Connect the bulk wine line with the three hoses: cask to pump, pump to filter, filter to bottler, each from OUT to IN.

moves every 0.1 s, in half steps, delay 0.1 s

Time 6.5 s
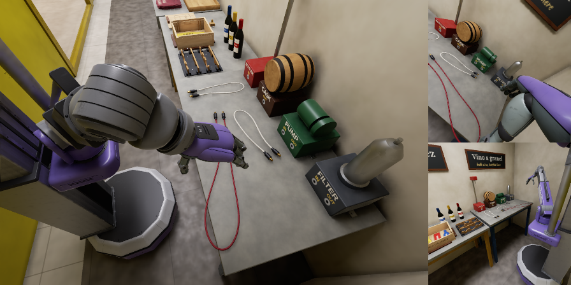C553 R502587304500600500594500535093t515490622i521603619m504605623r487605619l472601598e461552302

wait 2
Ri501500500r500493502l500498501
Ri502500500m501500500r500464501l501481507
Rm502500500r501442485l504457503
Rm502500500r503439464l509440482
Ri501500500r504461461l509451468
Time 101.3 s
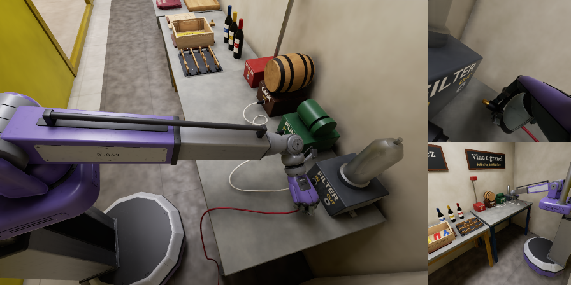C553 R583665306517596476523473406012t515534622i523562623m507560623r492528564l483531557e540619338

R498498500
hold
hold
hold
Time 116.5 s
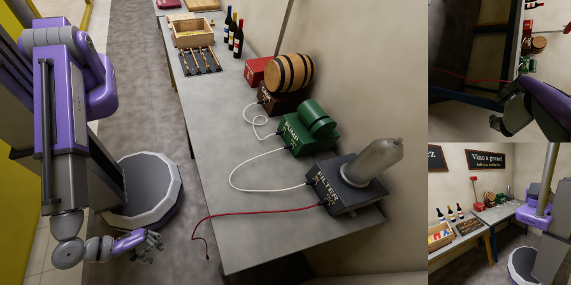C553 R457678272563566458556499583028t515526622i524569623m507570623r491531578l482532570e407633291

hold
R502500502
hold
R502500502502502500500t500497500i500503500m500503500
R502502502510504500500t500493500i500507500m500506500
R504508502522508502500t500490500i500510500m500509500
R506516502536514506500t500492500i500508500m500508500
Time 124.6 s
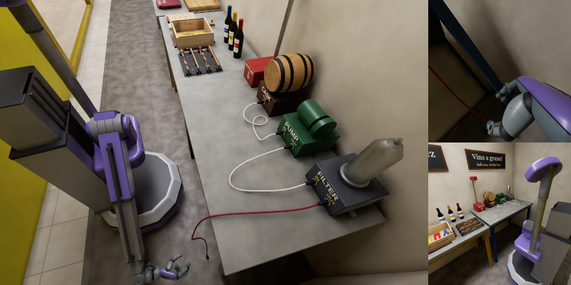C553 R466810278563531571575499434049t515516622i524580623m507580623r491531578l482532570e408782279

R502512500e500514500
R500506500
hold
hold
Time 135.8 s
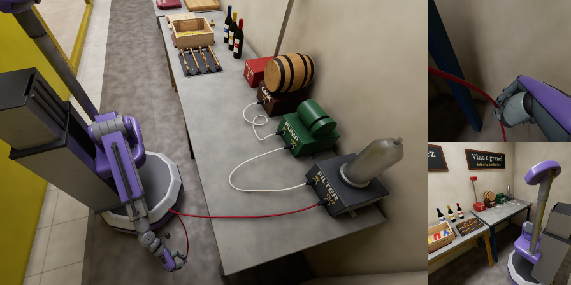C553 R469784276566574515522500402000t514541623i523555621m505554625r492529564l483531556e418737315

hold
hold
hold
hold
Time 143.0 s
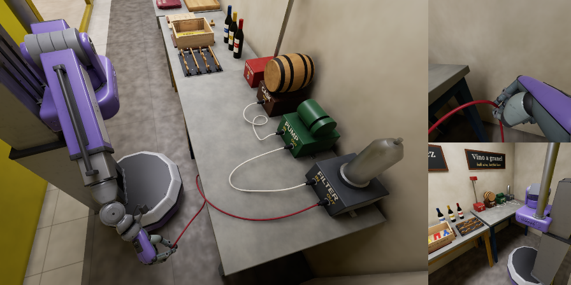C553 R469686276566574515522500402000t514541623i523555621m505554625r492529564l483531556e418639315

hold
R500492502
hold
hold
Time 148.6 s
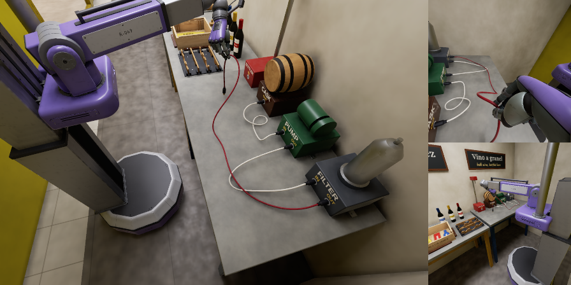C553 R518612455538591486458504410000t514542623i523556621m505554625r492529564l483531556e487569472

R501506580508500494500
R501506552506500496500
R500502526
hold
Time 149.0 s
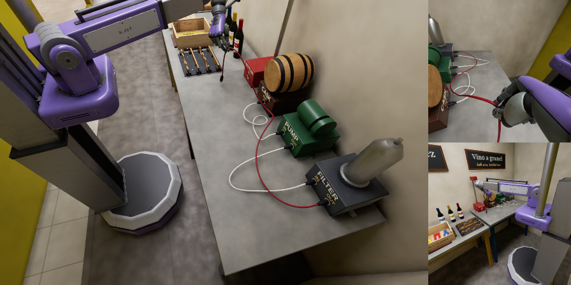C553 R518613470542590489457509410000t514542623i523556621m505554625r492529564l483531556e487569485

hold
hold
hold
hold
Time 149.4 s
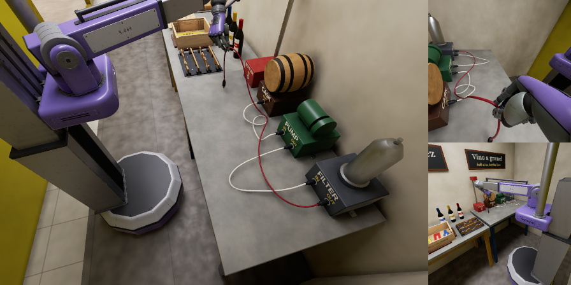C553 R518613471542590490458510410000t514542623i523556621m505554625r492529564l483531556e487569486

R500498496
R500496494
hold
R498498494
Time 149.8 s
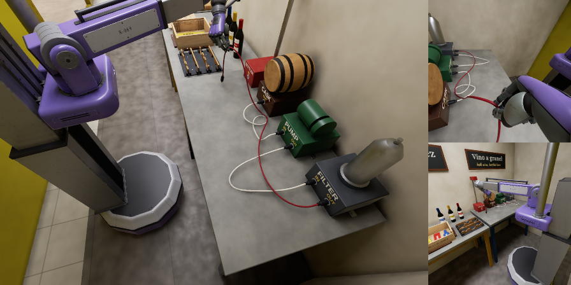C553 R519613470542590490458510410000t514542623i523556621m505554625r492529564l483531556e487569486

hold
hold
hold
hold
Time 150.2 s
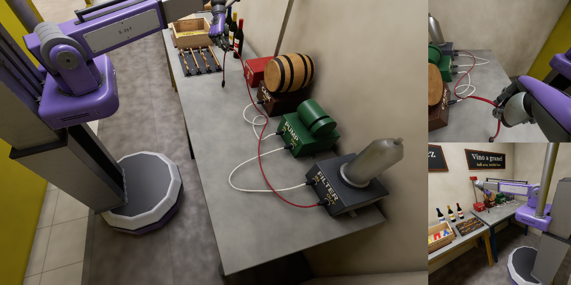C553 R518613470542590490458510410000t514542623i523556621m505554625r492529564l483531556e487569486

hold
hold
hold
hold
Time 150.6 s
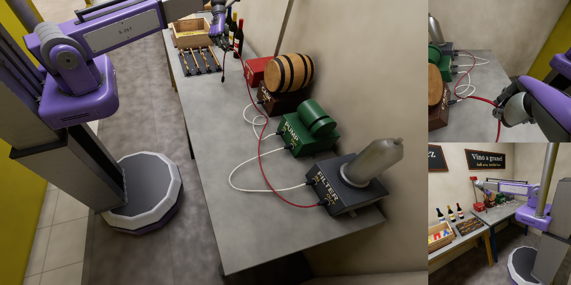C553 R518613470542590490458510410000t514542623i523556621m505554625r492529564l483531556e487569486

hold
hold
hold
hold
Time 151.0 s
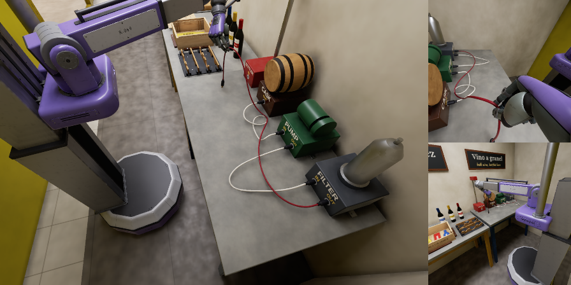C553 R518613470542590490458510410000t514542623i523556621m505554625r492529564l483531556e487569486

hold
hold
hold
hold
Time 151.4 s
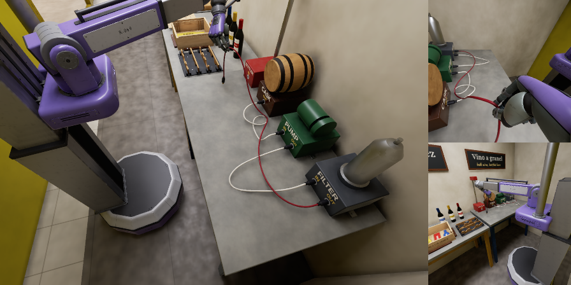C553 R518613470542590490458510410000t514542623i523556621m505554625r492529564l483531556e487569486

hold
hold
hold
hold
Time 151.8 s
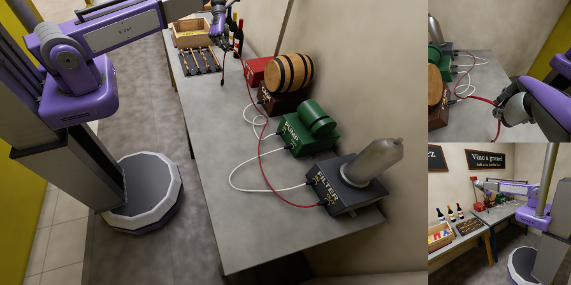C553 R518613470542590490458510410000t514542623i523556621m505554625r492529564l483531556e487569486

hold
hold
hold
hold
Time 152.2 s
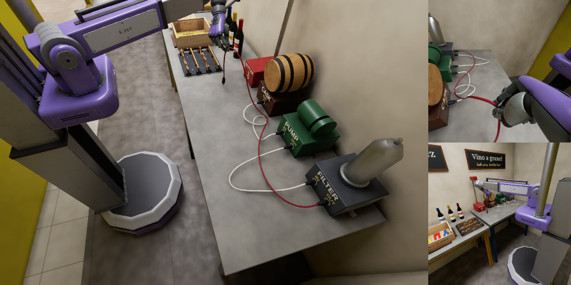C553 R518613470542590490458510410000t514542623i523556621m505554625r492529564l483531556e487569486

hold
hold
hold
hold
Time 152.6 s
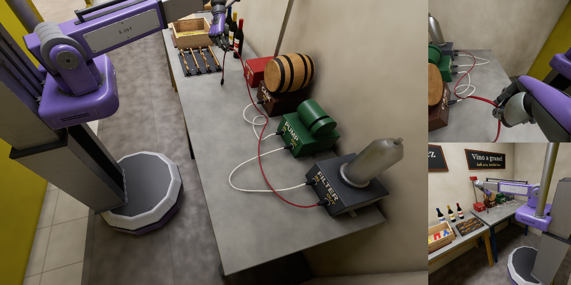C553 R518613470542590490458510410000t514542623i523556621m505554625r492529564l483531556e487569486

hold
hold
hold
hold
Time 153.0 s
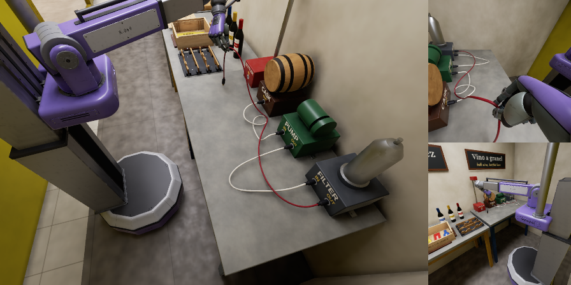C553 R518613470542590490458510410000t514542623i523556621m505554625r492529564l483531556e487569486

hold
hold
hold
hold
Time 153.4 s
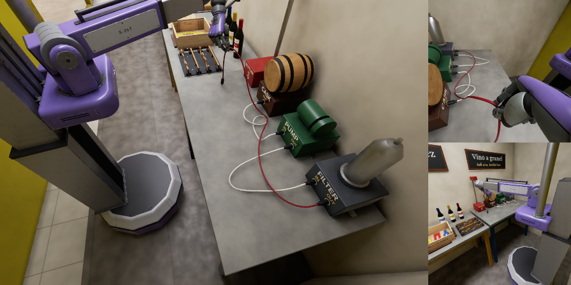C553 R518613470542590490458510410000t514542623i523556621m505554625r492529564l483531556e487569486

hold
hold
hold
hold
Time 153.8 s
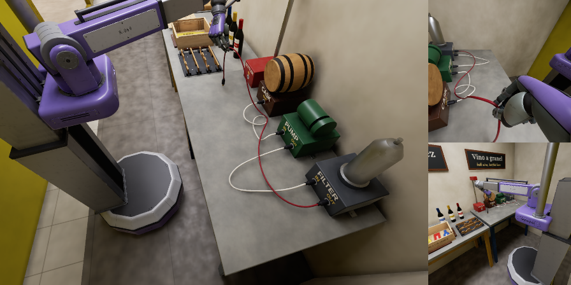C553 R518613470542590490458510410000t514542623i523556621m505554625r492529564l483531556e487569486

hold
hold
hold
hold
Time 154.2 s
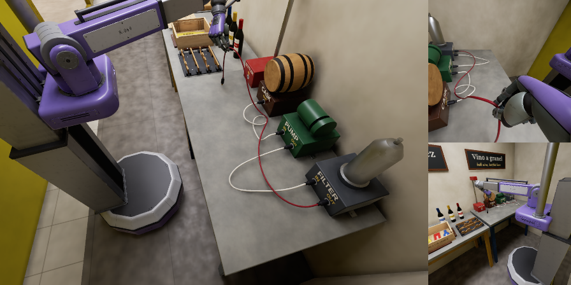C553 R518613470542590490458510410000t514542623i523556621m505554625r492529564l483531556e487569486

hold
hold
hold
hold
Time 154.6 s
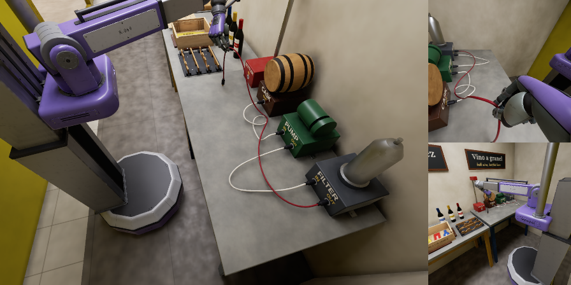C553 R518613470542590490458510410000t514542623i523556621m505554625r492529564l483531556e487569486

hold
hold
hold
hold
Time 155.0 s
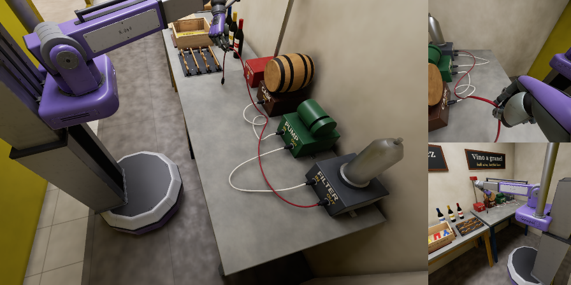C553 R518613470542590490458510410000t514542623i523556621m505554625r492529564l483531556e487569486

hold
hold
hold
hold
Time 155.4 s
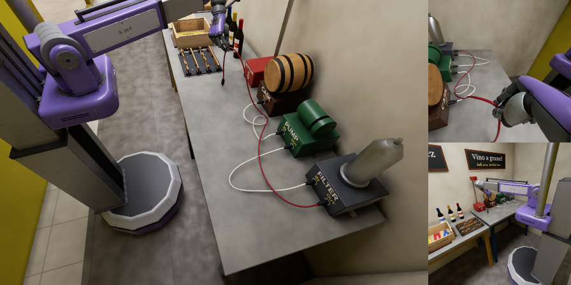C553 R518613470542590490458510410000t514542623i523556621m505554625r492529564l483531556e487569486

hold
hold
hold
hold
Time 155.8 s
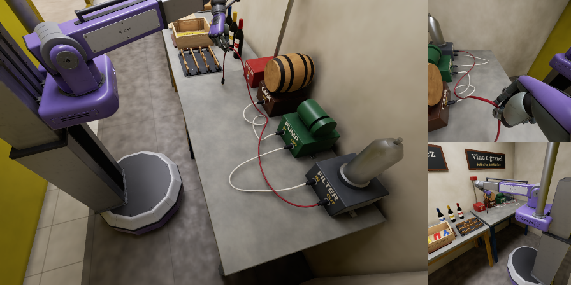C553 R518613470542590490458510410000t514542623i523556621m505554625r492529564l483531556e487569486

hold
hold
hold
hold
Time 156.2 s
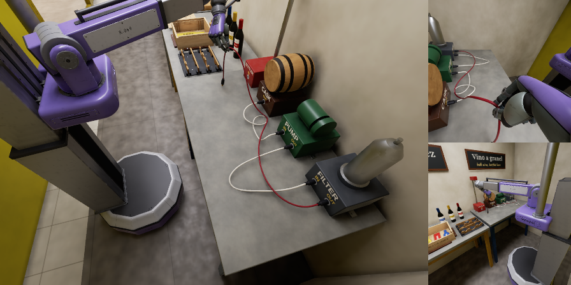C553 R518613470542590490458510410000t514542623i523556621m505554625r492529564l483531556e487569486

hold
hold
hold
hold
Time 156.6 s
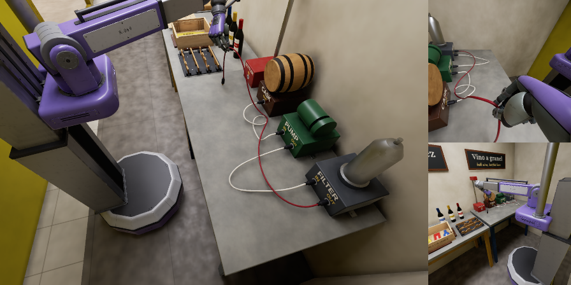C553 R518613470542590490458510410000t514542623i523556621m505554625r492529564l483531556e487569486

R502508488500502500500
R504520476500506502500
R508540460500512506500
R509554448500516508500
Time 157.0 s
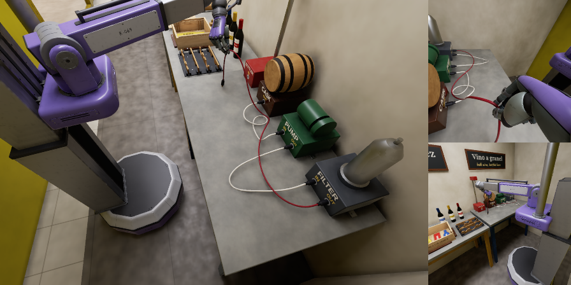C553 R519616467541591489455509411000t514542623i523556621m505554625r492529564l483531556e487571484

R511566442500518510500
R511568440500520510500
R511572444500520510500
R511574446502520512500
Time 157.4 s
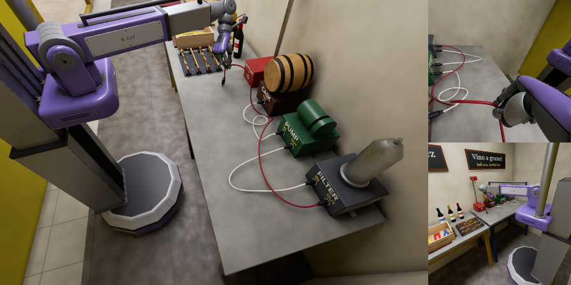C553 R521629456533593484444506417000t514542623i523555621m505554625r492529564l483531556e495581477

R511576448502520512500
R509578450502520512500
R509578452502518512500
R510576454504518512500
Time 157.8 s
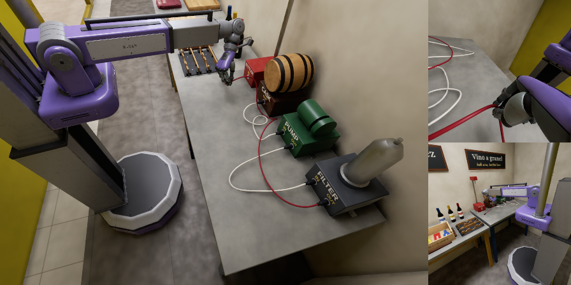C553 R523645446523596481433502426000t514542623i523554621m505554625r492529564l483531556e504594468

R508576460506516510500
R506572466506514508500
R504566472506510506500
R504560480508508506500
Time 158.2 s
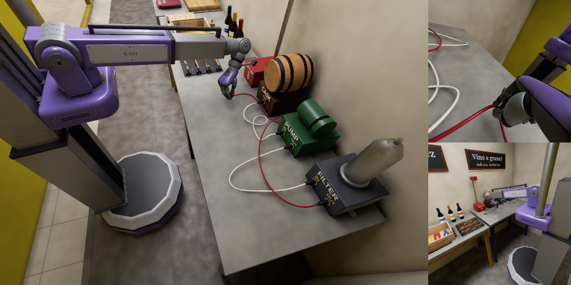C553 R524660439515597483425499433000t514542623i522554621m505554625r492529564l483531556e512607460

R502552484508506504500
R500540490506506504500
R498522492
hold
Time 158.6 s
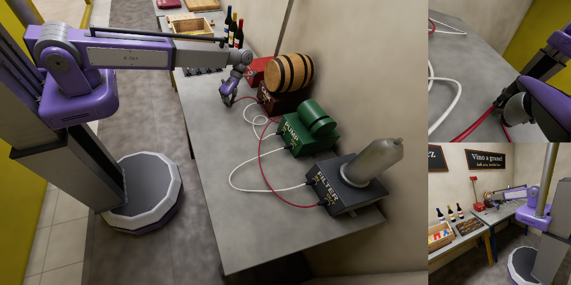C553 R524670437511598486423500437000t514542623i522554621m505554625r492529564l483531556e515615455

R500498498
hold
hold
hold
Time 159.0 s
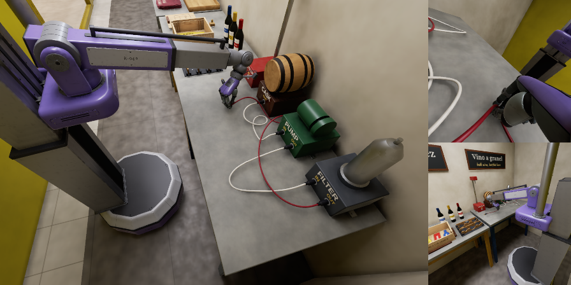C553 R525671437511598486423500437000t514542623i522554621m505553625r492529564l483531556e516616455

hold
hold
R498498500
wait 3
Rt503520491i500499500m500487493r499500500l501500502
Rt502506495i500505501m501498496r500500504l501499505
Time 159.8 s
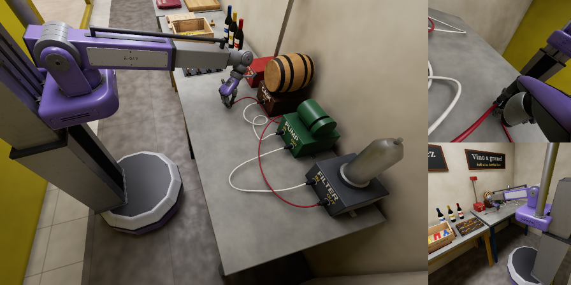C553 R524671437511598486423500437000t514542623i522554621m505554625r492529564l483531556e515616455

Rt501490499i501512502m501512499r499501510l500500508
Rt501484500i501513502m501515499r500501508l500500508
Rt498482501i501511501m500515499
Rt499490501i500505500m500507499r500501503l500500503
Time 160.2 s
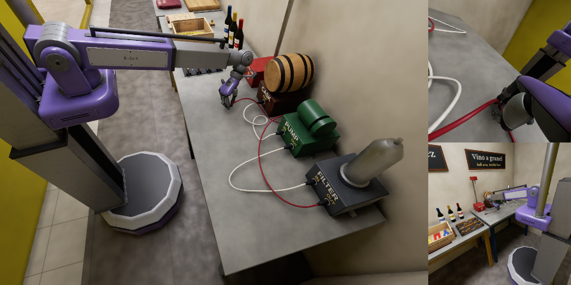C553 R524671437511598486423500437014t516535621i523565623m506563624r492530573l483531563e515616455

Rt500497500r500501503l500500502
Rm500499500l500501502
R500490498r500501503l500502505
R500476498
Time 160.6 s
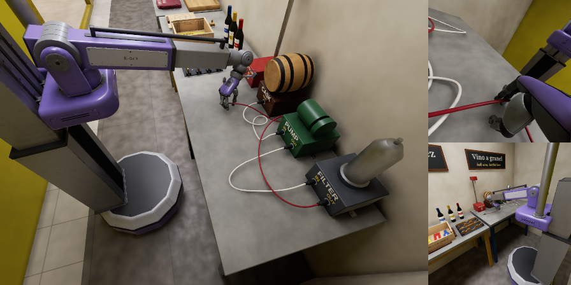C553 R524671437511598486423500437029t515526622i523569623m506570623r492531576l483531567e515616455

R498456502502496500500l500501502
R494436508502488500500l500500501
R490426522502474502500
R484426536504456506500
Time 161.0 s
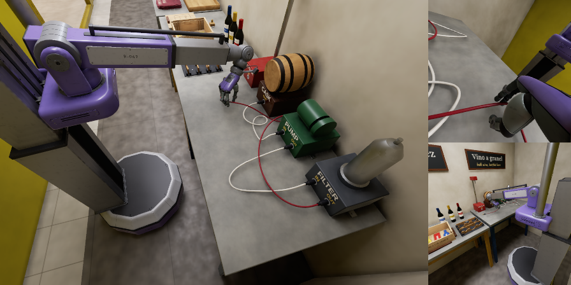C553 R524663438511599488425500434029t515526622i523570623m506569623r492532579l482532570e514610455

R483436548504442506500
R483446550504434506500
R486460546502432506500
R488478540502432504500
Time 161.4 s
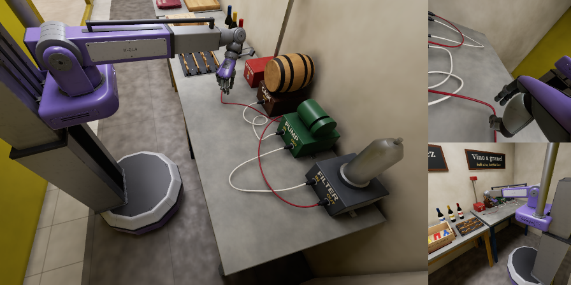C553 R521650446511599494452500412029t515526622i523570623m506569623r492532579l482532570e504598464

R490492536502432502500
R492500532502432500500
R494504532500432500500
R494504530500432498500
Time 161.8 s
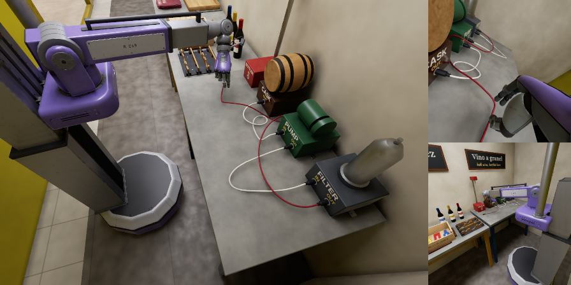C553 R520648454510600500497500400029t515526622i523570623m506569623r492532579l482532570e491596469

R494504530502432498500
R494504530502432500500
R494506532502432500500
R494506532502432500500
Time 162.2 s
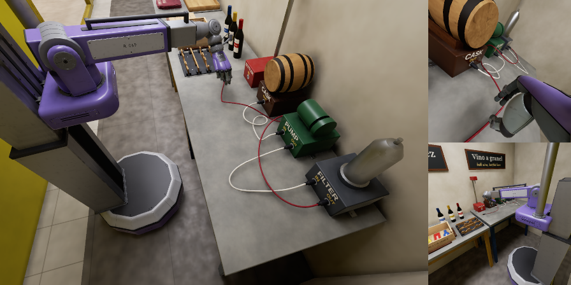C553 R519649461509600504543500410029t515526622i523570623m506569623r492532579l482532570e478596468

R494506530502432500500
R494504530502432500500
R494504530502432500500
R494504532502432500500
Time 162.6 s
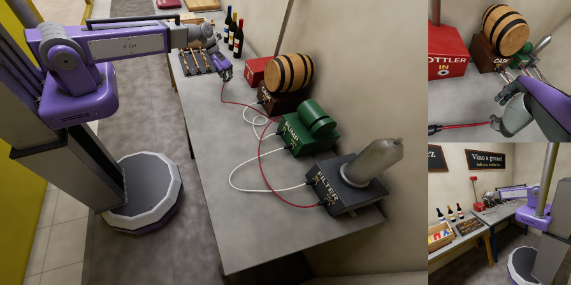C553 R518650468505600507579500439029t515526622i523570623m506569623r492532579l482532570e470597464

R496504532502432498500
R496504530502432498500
R496506530502434500500
R496504528502436500500
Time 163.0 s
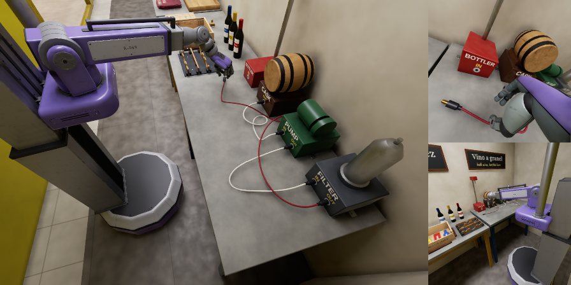C553 R517651475502600509598500481029t515526622i523570623m506569623r492532579l482532570e467598458

R498504524502446500500
R498502516502462502500
R498502510502478502500
hold
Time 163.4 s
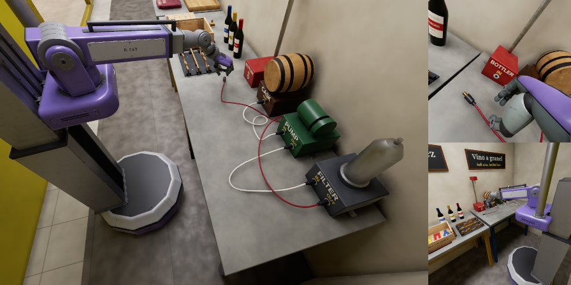C553 R516652480499600508598500518029t515526622i523570623m506569623r492532579l482532570e469598454

R500498498
R500498496502500500500
R500498498
hold
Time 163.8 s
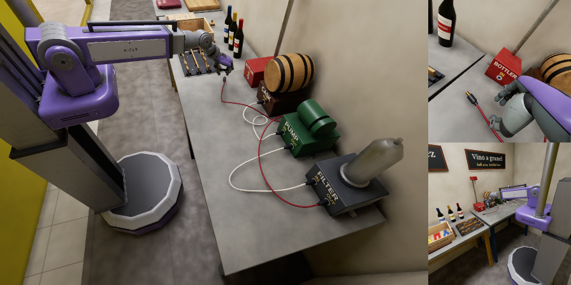C553 R516652481498600509598500522029t515526622i523570623m506569623r492532579l482532570e469598454

hold
hold
R502506506500506500500
R504518518500512500500
R508534538500522500500
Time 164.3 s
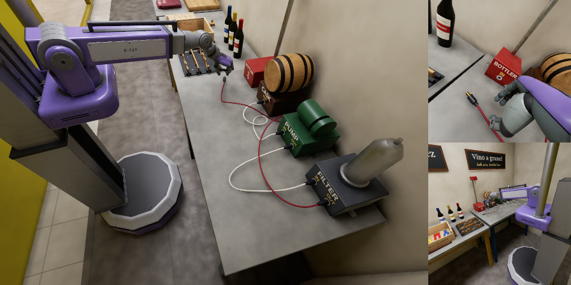C553 R516653482498600509598500520029t515526622i523570623m506569623r492532579l482532570e469599454

R511544550500530500500
R511548554500532500500
R508546546500528500500
R506540530500520500500
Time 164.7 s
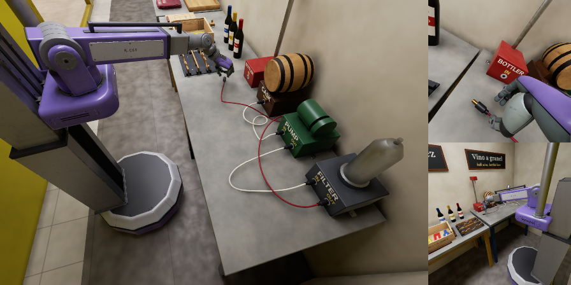C553 R518662491500600510600500501029t515526622i523570623m506569623r492532579l482532570e471606466

R504534514500512500500
R500528504
R498528500
R500526498
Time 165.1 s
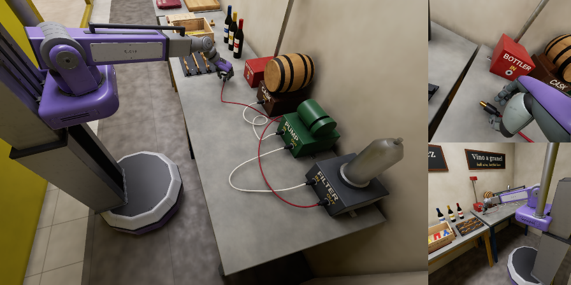C553 R519669494500600509600500494029t515526622i523570623m506569623r492532579l482532570e472612473

R500522498
R500512498
hold
hold
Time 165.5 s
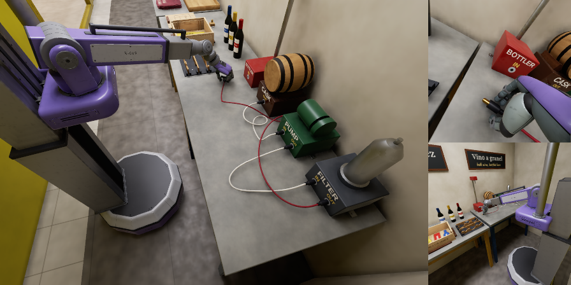C553 R519673495501600509600500494029t515526622i523570623m506569623r492532579l482532570e472616473

Rt500503500i500495500m500497500
Rt500505500i500494500m500496500
Ri500493499
R498502498t500504500i500493499m500495500
Rt500504500m500495500
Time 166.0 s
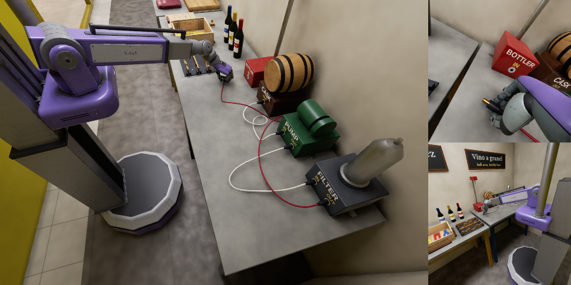C553 R519673495501600509600500494020t515530622i523563623m506567623r492532579l482532570e472616473

Rt500504500
Rt500499500i500503500m500495500
Rm500495500
Rm500495500
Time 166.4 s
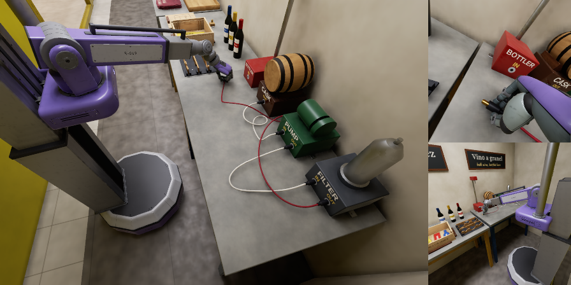C553 R519672494501600509600500494017t515531622i524562623m507563623r492532579l482532570e472616473

Rm500495500
Rm500495500
Rm500494500
Rm500496500
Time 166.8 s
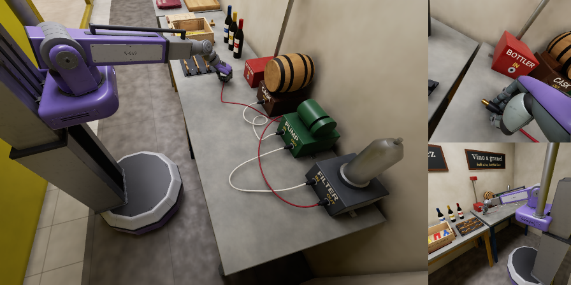C553 R519672494501600509600500494017t515530622i524564623m507559623r492532579l482532570e472616473

Rt501508498i500495499m499497498r500500498
Rt501515495i499492498m499495496r500499496l501499497
Rt502519494i499490498m499492496l501499496
R500494498t501516494m499491496r500499496
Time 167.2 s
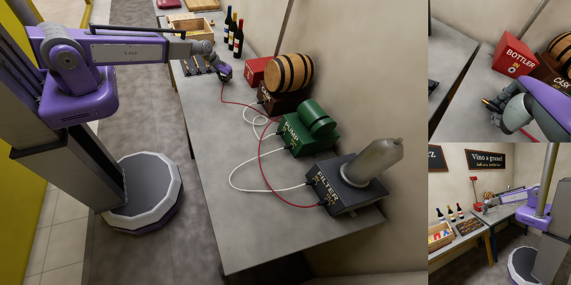C553 R519673495501600509600500494012t515532621i524561622m506558622r492531577l483532569e472616473

R500480498502502500500r500499496l501499496
R502470496500510498500r500499496l501500496
R504468494500520498500r500499496l501500496
R510478492500534498500r500499496l501500496
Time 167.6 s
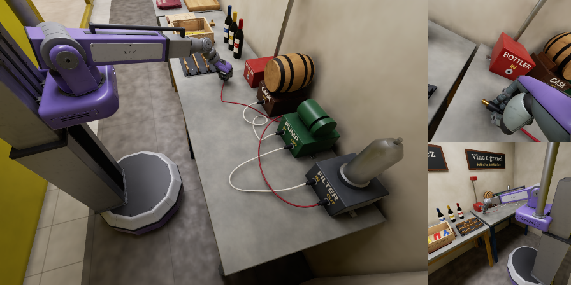C553 R519669494502600509599499490011t515533621i524560622m506558623r492530572l483531563e472614473

R516486492500548496500r500499496l501500496
R518494490498560496500r500499496
R518496490496564496500r500499496l500500497
R520496488496566496500r500500496
